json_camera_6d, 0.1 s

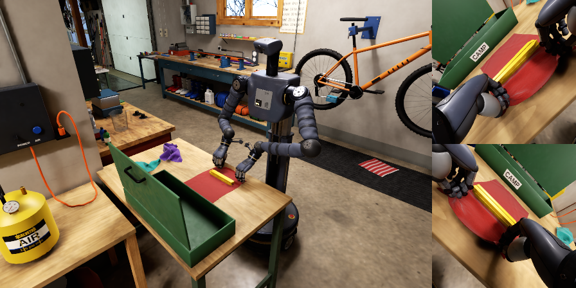R 36 147 1684, -2 91 41, -56 33 -76, 0, tips 16 44 122, 20 57 125, 4 54 123, -13 53 122, -28 55 109. L 151 208 1563, -4 90 44, 87 -19 46, 0, tips 17 -44 122, 21 -58 125, 5 -55 123, -13 -55 121, -28 -56 109. Base. Camera 926, -2 -89 -46
{"right": {"position": [0.036, 0.147, 1.684], "rotation": [0.826, 0.241, -0.509, -0.564, 0.326, -0.759], "gripper": 0.000, "thumb": [0.016, 0.044, 0.122], "index": [0.020, 0.057, 0.125], "middle": [0.004, 0.054, 0.123], "ring": [-0.013, 0.053, 0.122], "little": [-0.028, 0.055, 0.109]}, "left": {"position": [0.151, 0.208, 1.563], "rotation": [-0.497, -0.396, 0.772, 0.867, -0.187, 0.462], "gripper": 0.000, "thumb": [0.017, -0.044, 0.122], "index": [0.021, -0.058, 0.125], "middle": [0.005, -0.055, 0.123], "ring": [-0.013, -0.055, 0.121], "little": [-0.028, -0.056, 0.109]}, "base": [0.000, 0.000, 0.000]}

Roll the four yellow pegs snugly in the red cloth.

{"right": {"position": [0.034, 0.147, 1.683], "rotation": [0.826, 0.244, -0.509, -0.564, 0.334, -0.755], "gripper": 0.000, "thumb": [0.018, 0.064, 0.112], "index": [0.020, 0.043, 0.119], "middle": [0.005, 0.051, 0.122], "ring": [-0.013, 0.053, 0.122], "little": [-0.028, 0.056, 0.109]}, "left": {"position": [0.150, 0.209, 1.562], "rotation": [-0.497, -0.393, 0.774, 0.867, -0.194, 0.459], "gripper": 0.000, "thumb": [0.018, -0.065, 0.112], "index": [0.020, -0.045, 0.120], "middle": [0.004, -0.053, 0.121], "ring": [-0.013, -0.055, 0.121], "little": [-0.028, -0.056, 0.109]}, "base": [0.000, 0.000, 0.000]}
